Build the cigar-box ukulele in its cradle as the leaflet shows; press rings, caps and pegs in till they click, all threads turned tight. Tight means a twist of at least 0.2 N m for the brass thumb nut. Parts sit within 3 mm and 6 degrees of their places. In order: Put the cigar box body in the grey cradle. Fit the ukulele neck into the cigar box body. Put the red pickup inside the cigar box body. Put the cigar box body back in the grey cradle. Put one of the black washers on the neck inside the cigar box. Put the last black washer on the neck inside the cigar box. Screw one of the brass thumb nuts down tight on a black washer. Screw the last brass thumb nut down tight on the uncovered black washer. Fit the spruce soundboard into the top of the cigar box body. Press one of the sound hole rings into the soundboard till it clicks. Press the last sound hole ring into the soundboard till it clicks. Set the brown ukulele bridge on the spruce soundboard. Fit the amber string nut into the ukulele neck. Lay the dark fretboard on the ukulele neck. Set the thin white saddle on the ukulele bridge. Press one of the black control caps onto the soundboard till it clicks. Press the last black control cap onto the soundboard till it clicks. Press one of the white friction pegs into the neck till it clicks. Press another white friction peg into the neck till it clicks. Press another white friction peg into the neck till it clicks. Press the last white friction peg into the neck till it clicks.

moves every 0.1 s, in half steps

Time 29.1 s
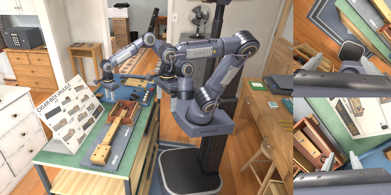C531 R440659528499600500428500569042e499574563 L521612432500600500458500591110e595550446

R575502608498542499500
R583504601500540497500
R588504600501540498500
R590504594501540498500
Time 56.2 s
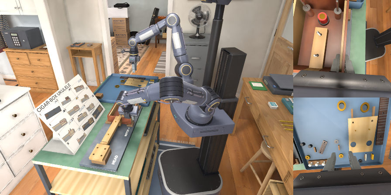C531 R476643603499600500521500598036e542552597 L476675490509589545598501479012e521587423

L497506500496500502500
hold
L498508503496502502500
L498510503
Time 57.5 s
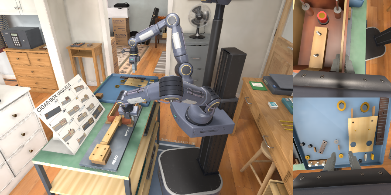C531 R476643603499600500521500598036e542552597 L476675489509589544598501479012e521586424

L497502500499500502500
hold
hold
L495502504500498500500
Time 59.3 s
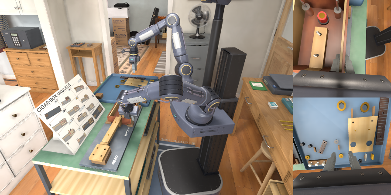C531 R476643603499600500521500598036e542551597 L476675489509590542598500479012e521586425

L497508505499500502500
hold
R496504502 L496502502
hold
R498504503
hold
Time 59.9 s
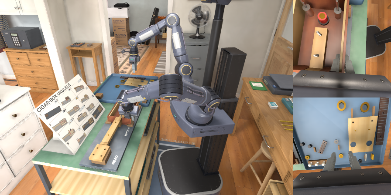C531 R476644603500600500521500598036e542552597 L476676489509591541598500479012e521585425

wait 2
R494502501 L496502502500500500518
R493492493 L496504502
R493488483 L496500502
R491518474 L498486503
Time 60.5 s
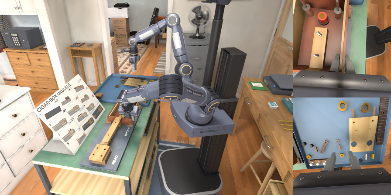C531 R476642601499600500521500598036e543551597 L476675489509591541598500479022e521585425

R489560470 L498466503
R490596476 L496440502
R494612488 L497420500498498499500
R496612495 L506410492495492497500
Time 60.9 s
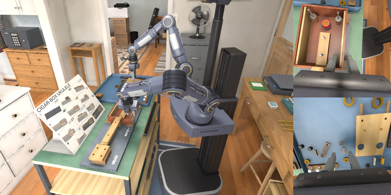C531 R475659596500600500521500598036e533554595 L476663489508591541598501479030e525579426

R497596500500500500500 L516414477493482493506
R497572500 L531422456489468487500
R497550500 L544434438484454484510
R496526502 L553450430481446482500
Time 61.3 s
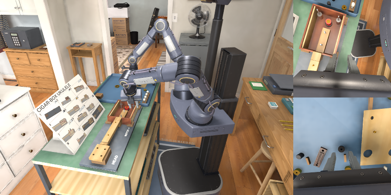C531 R475674595500600500521500598036e523559595 L482646481507593535600492501035e540567427

L554458428480444483508
L553464425480444483500
L552468427480444486504
R496504502 L553468425481442489500
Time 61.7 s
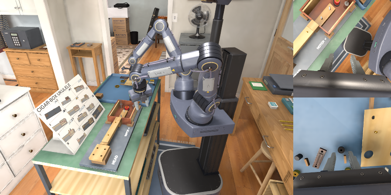C531 R475675596500600500521500598036e522559595 L496637463504597523587485547047e564554433

L554466428481442489504
L554466428483442490500
L552468427483442493504
L552466427482442494500
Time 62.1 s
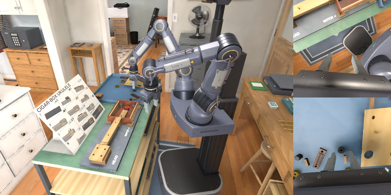C531 R475675596500600500521500598036e522559595 L507630449502599514562488577055e577550440

L551466428483442496503
L548468433485446497500
L543474440486452500500
L531480456488464499500
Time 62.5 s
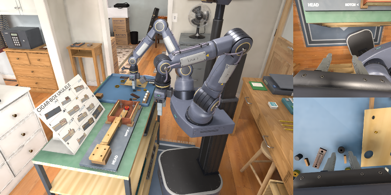C531 R475675596500600500521500598036e522559595 L518623435500600504528496596058e589548450

L518488471493476500500
L505496486496488499500
L500500497
hold
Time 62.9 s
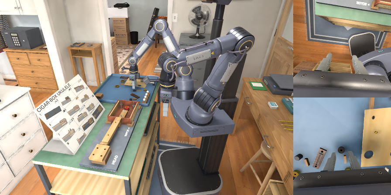C531 R475675596500600500521500598036e522559595 L521621431500600500516500599058e592548453

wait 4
R496502502
hold
hold
hold
R496524502
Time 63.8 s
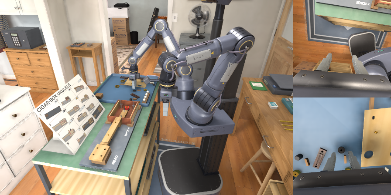C531 R475675596500600500521500598036e522559595 L521621431500600500517500599058e592548453

R494544501
R493550500
R493540500
R496524502
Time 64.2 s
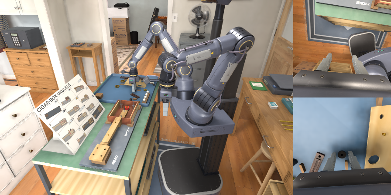C531 R474683595500600500521500598036e516563595 L521621431500600500517500599058e592548453

R498512503
hold
R498508503498500499465
hold
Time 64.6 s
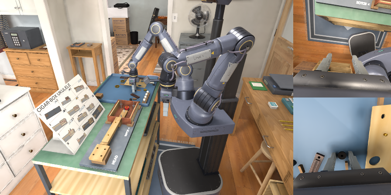C531 R474684595500600500521500598035e516564595 L521621431500600500517500599058e592548453

hold
hold
hold
hold
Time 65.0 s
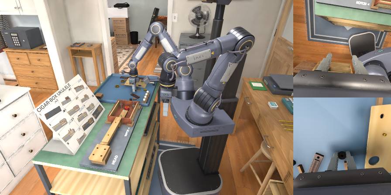C531 R474684596500600500521500598022e516564595 L521621431500600500517500599058e592548453

R496510499500498500500
hold
hold
R497488500
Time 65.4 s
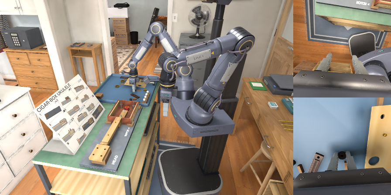C531 R474683595500600500521500598021e516563595 L521621431500600500517500599058e592548453

R495464497
R493438478
R489428453
R484432422
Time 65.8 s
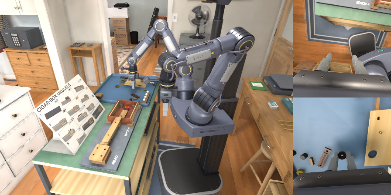C531 R473672590500600500521500598021e523558593 L521621431500600500517500599058e592548453

R479448402
R478464386
R477476381
R478486376
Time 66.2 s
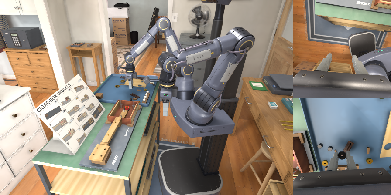C531 R470663567500600500521500598021e524556584 L521621431500600500517500599058e592548453

R477494378
R478498379
R476502375
R478504383
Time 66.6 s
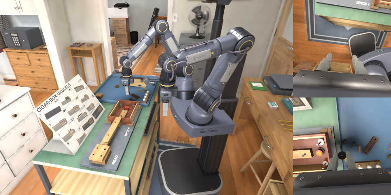C531 R466661541500600501521499598021e518558572 L521621431500600500517500599058e592548453

R478506383
R479506389
R481508393
R480508397
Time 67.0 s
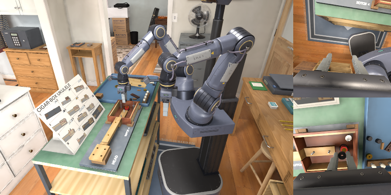C531 R463662517500600500521500598021e513563558 L521621431500600500517500599058e592548453

R482510401
R482514408
R485518418
R487524442
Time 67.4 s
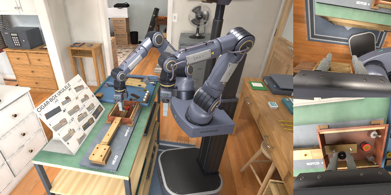C531 R460664496500600500521500598021e508571543 L521621431500600500517500599058e592548453

R492528467
R494520488
R497510498
hold
